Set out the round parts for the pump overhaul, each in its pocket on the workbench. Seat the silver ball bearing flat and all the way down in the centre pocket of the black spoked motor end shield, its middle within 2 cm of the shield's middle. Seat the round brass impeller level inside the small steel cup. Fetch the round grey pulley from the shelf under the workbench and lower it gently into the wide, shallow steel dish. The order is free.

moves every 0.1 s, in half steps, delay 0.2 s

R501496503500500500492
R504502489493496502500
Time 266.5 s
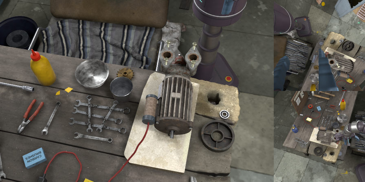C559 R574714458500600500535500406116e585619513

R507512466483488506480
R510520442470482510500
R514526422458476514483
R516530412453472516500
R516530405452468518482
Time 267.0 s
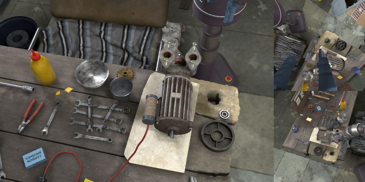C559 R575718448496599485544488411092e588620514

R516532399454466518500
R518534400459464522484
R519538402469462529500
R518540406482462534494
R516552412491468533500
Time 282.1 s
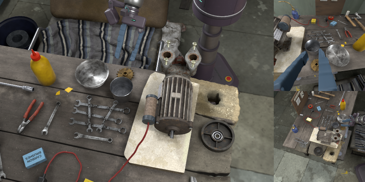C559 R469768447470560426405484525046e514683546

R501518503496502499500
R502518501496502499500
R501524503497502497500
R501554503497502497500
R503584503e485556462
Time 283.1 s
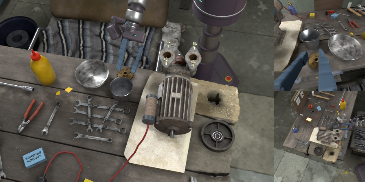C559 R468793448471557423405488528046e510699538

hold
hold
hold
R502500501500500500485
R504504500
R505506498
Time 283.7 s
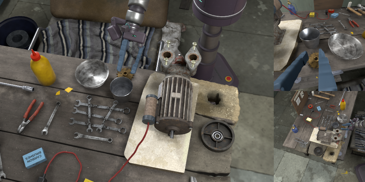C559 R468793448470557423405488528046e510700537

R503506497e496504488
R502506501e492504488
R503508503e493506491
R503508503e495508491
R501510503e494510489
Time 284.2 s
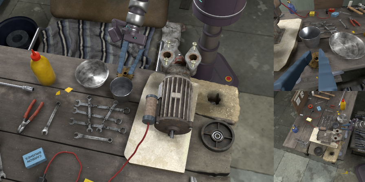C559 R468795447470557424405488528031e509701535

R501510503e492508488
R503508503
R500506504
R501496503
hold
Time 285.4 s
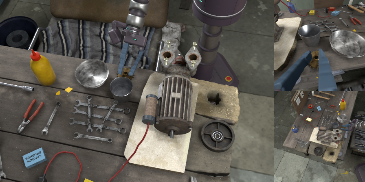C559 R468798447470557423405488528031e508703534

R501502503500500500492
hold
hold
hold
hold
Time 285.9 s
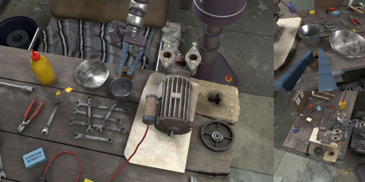C559 R468798447470557423405488528024e508703534

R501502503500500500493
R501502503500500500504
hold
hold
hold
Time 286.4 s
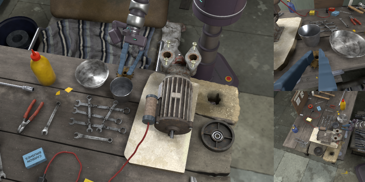C559 R468798447470557423405488528023e508703534

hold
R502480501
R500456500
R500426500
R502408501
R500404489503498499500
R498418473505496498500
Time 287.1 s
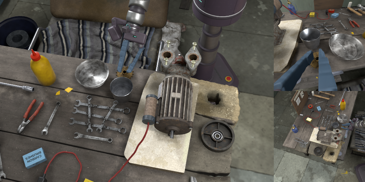C559 R468793447470557424405488528024e509697537

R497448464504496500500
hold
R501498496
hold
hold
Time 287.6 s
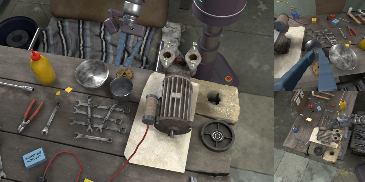C559 R468774441472560425404488526017e510682532

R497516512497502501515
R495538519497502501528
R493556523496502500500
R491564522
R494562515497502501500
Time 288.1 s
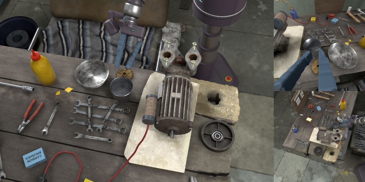C559 R467779443471559424405488527038e509686534

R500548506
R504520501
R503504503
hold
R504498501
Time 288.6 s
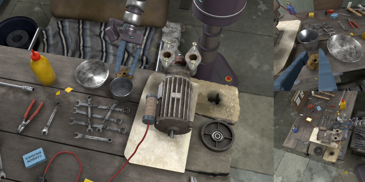C559 R465793446470557423405488528045e508699534

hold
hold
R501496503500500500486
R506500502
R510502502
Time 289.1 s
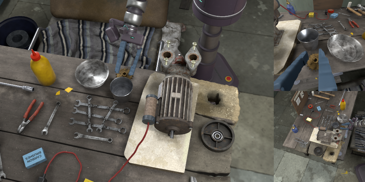C559 R466793446470557424405488528045e508699533

R513504501
R508504501
R504506501
R502508501
R504508501
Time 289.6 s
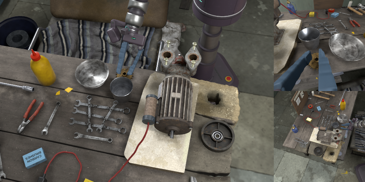C559 R467795445470557424405488528031e509700533

R503508503
R500506504
R499506502
R501506503
R501496503
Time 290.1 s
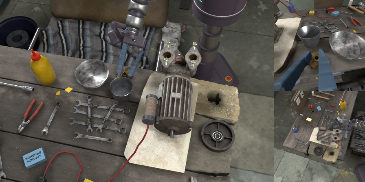C559 R468798445470557424405488528031e509703532

hold
hold
hold
hold
hold
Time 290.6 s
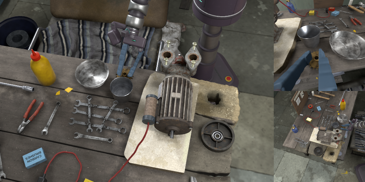C559 R468798445470557424405488528031e509703532

R501498503500500500495
R501500503
R501502503
R501502503499500502491
hold
hold
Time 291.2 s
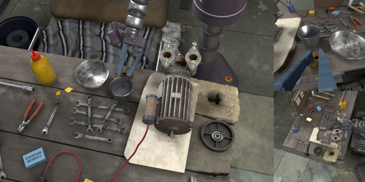C559 R468798445470557423405488528026e509703532

hold
R502502501501500498491
hold
hold
R502478501
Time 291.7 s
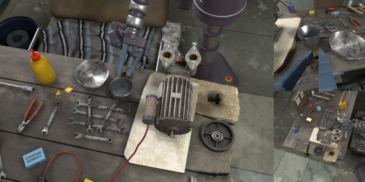C559 R468798445469557423405487528023e509704532

R500454500
R502430501
R504424501500498500500
R502422501
R499426497500498500500
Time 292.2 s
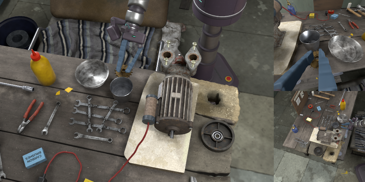C559 R467789445470557424405488529023e509698535

R498438478503496499500
R497456458505496498500
R499482444507496498500
R497494437504496500500
R497496430504496501500
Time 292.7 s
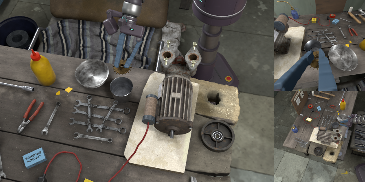C559 R467774440473560425404488526023e510682531

R499500433504496501500
R495504447502498501500
R498510461
R497504480
R498498495
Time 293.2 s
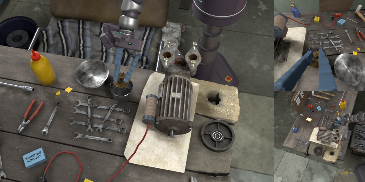C559 R467777421477564427403488520023e513682510

hold
R501494503500500500500
hold
hold
hold
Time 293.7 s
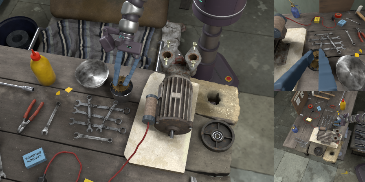C559 R467777419476564427403488521023e513684507

R502498501
R501502496
R501504496
R503504499
R502504501
R502506501497500501500
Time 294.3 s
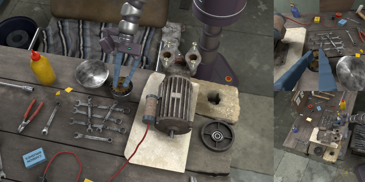C559 R467779418477564427403488520023e513686506

R502506501494500500500
R501504503493500502500
R502504505493500502500
R504506506493498502500
R502506505491498501500
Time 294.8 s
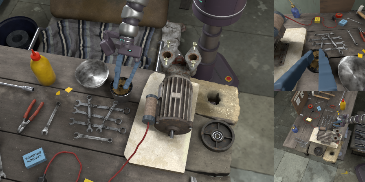C559 R467781417476561425403488521023e512689507

R502506505
R503506503497500501500
R503506503
R503506503
R501506503
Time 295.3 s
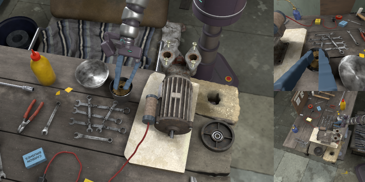C559 R467784418477557421403488520023e511694509

R501506503
R500494504
hold
R502492501
hold
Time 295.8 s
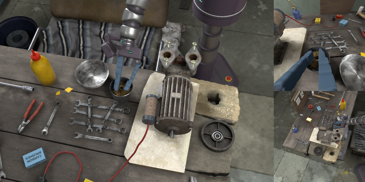C559 R467786418477557421403489521023e511696509

hold
hold
R501494503
R501492503
hold
hold
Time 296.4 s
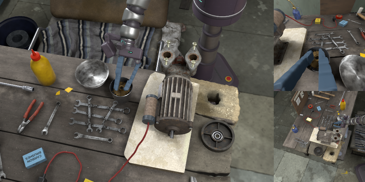C559 R467785418476557421403488521023e512695509

hold
R501496503500500500510
R501496503500500500503
hold
hold
R503496503
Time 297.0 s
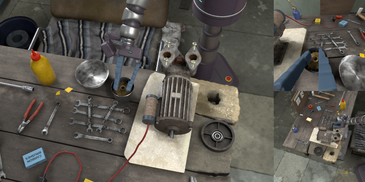C559 R467785418476557421403488521033e512695509

hold
hold
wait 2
R500470504
R500448511500500500505
R517452539502498501500
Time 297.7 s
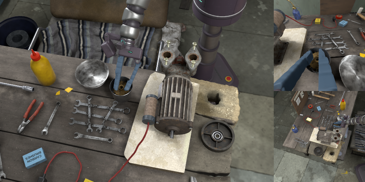C559 R467785418476557421403488521026e512695509

R537472569504496500511
R551490589505494498500
R557508596505492498505
R558516598505492498500
R556512597506492496506
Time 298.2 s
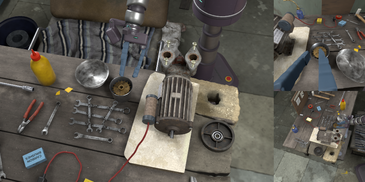C559 R473777430477559422403487519037e512685523

R558514598508492497500e490502601
R554512597507492498506
R550514586508492497500
R542510568505494498500
R541516566500502489506
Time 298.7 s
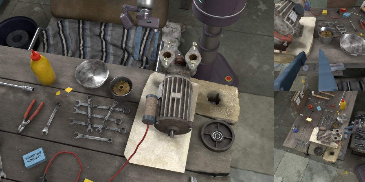C559 R490783458483564425402487511054e512691556

R546538568497508486500
R558560566499506491506
R564590549509496499500
R560610528510494497505e476550437
R543610506505494498500
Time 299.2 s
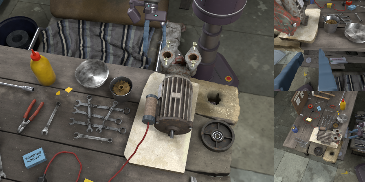C559 R498791472487566426401489508066e509693567

R535600494504494500505
R534600496504496500500
R534606496506498500505
R532606495506498500500
R532602495506496500505
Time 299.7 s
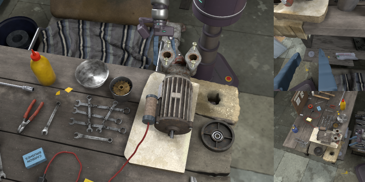C559 R512823474492570429400490502080e505712550

R531606497506496500500
R527598498506498500500
R522578500
R515558500506500502500
R506530500
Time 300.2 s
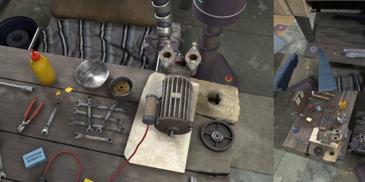C559 R520849472496572431400492497086e509735534

R503510503501502503503
hold
R499496502502500501500
hold
hold
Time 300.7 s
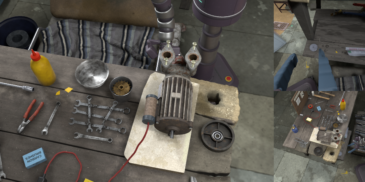C559 R522858471496574432400491497089e513743529

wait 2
R501500503
R501510503e503514499
R501522503e503526499
R500534500e501540498
R500546500e501550496
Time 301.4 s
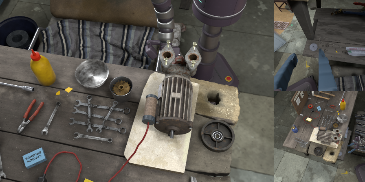C559 R522858471496574433400491496089e513743528

R502552501e502556494
R502546501e501552496
R501538503e500544500
R501536503e500542500
R501534503e498538499
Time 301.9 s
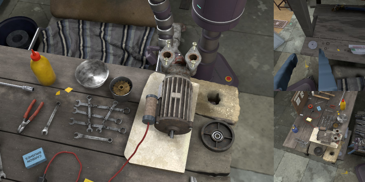C559 R522872471496574433400491496089e514756527

R499530502e497534501
R499524502e499528504
R501522503e499526504
R500522504e498526506
R499520504e497524507
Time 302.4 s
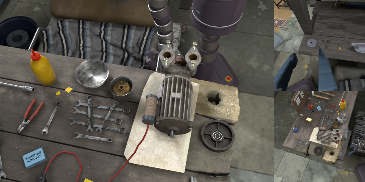C559 R522881471496574433400491497089e514766527

R497522503e497524507
R496524505e497526507
R499522504e497526507
R499512502e496516509
Re497508512
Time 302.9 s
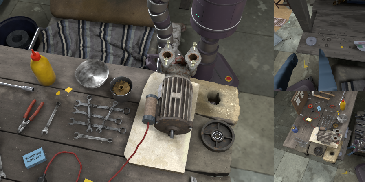C559 R522887471496574433400491497089e514772527

hold
hold
hold
R501500498
R503506482
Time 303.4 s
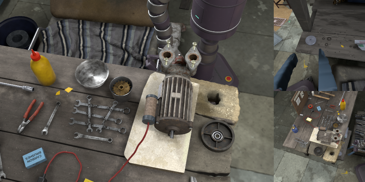C559 R522890471496574433400491496089e513774528

R504514463
R508522441
R509530428502502501497
R508534419501502503500
R509536418
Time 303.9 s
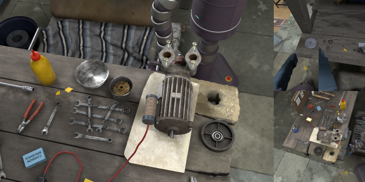C559 R523894461497574433400492496089e518777518

R506534420
R506536429
R503530448
R501522464
R503510482
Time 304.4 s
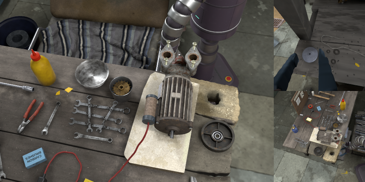C559 R524905439497574433400492496086e530787499

hold
R502498501
hold
hold
hold
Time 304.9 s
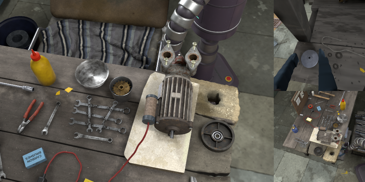C559 R525907436496574433400491497086e534791496

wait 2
R501498498
R504502495
R507502494
R505504493
R501504496
R500506500
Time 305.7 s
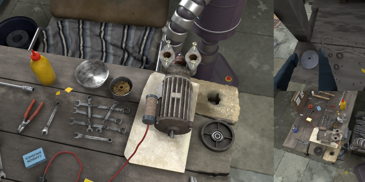C559 R525908435496574433400491497086e535792496

R501508503
R501508503
R501508503
R500508504
R502510505
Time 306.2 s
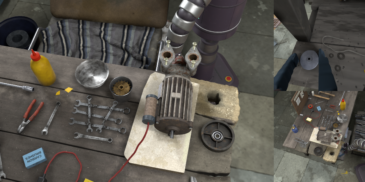C559 R525911434496574433400491497086e536795496

R502496501
R501496503
hold
hold
hold
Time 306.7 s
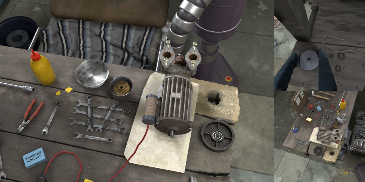C559 R525912434496574433400491497086e536795496

hold
R501498503
R501500503500500500478
hold
hold
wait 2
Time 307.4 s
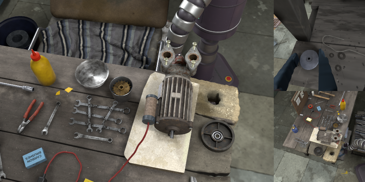C559 R526912434496574433400492496081e536796496

R499500502
hold
hold
R497478514
R495456528
R492440546
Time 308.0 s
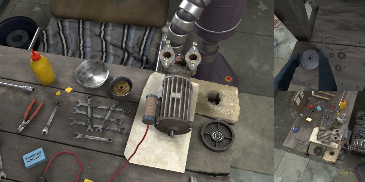C559 R526912434497574433400492496077e536795496

R481436564
R471436579
R465432583499500497500
R459426576499504497500
R457418567498506499500
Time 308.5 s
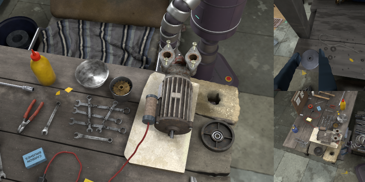C559 R522900446494574433401490498077e527781505

R456412558498508499500
R454408551499508497500e445422590
R453406548499508497500e450420590
R449404547498508499500
R445400541498510499500
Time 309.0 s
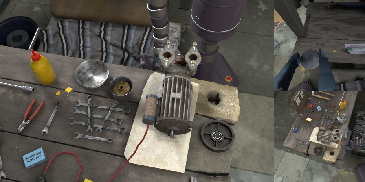C559 R510878467490574434401491505077e511762529

R446402534498510499500
R441402530498508499500
R439402523498508499500
R439402519500508500500
R440404515500508500500
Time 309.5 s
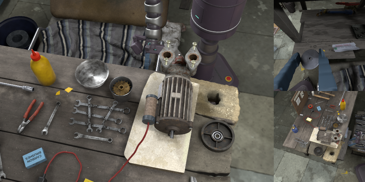C559 R496853477484574435401491514077e505741552

R435400511499508502500
R437404512499508502500
R433402512499508502500
R434406515500508500500
R435404513500510500500
